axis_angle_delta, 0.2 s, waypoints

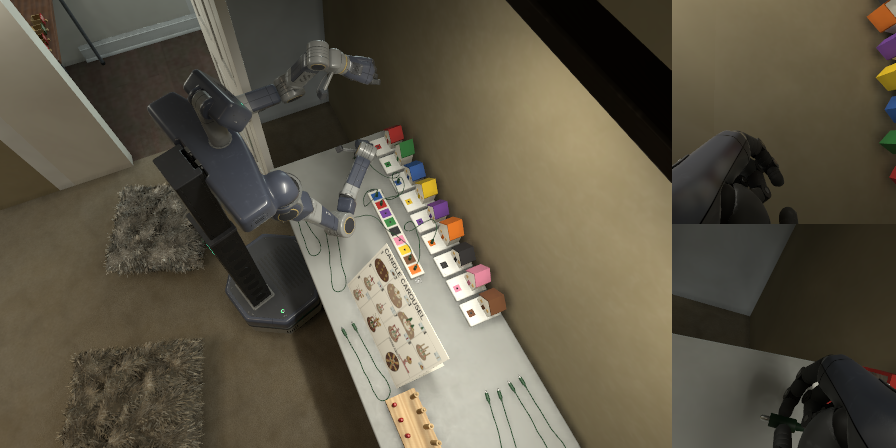R 548 -27 81, -7 8 -99, 70 71 1, 1, tips 17 35 106, 20 56 109, 6 45 63, -10 43 56, -22 41 51. L 558 -53 552, 56 32 -76, -50 87 0, 12, tips 18 -28 106, 18 -65 107, 7 -44 75, -10 -41 66, -21 -39 59. Base. Camera -173 -831 1607, 26 36 -89, 77 -64 -3

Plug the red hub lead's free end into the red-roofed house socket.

right position: -4.2 -0.4 -3.2; rotation: 0.67 0.73 -0.14 14.7; gripper: 0.0; thumb: 0.1 0.9 -0.4; index: 0.1 -0.8 -0.4; middle: 0.0 0.0 0.0; ring: 0.0 0.0 -0.1; little: 0.0 0.0 -0.1
left position: 0.0 0.0 0.0; gripper: 1.2; thumb: 0.0 0.1 0.0; index: 0.0 0.0 0.0; middle: 0.0 0.0 -0.1; ring: 0.0 0.0 0.0; little: 0.0 0.0 0.0
base: 0.0 0.0 0.0
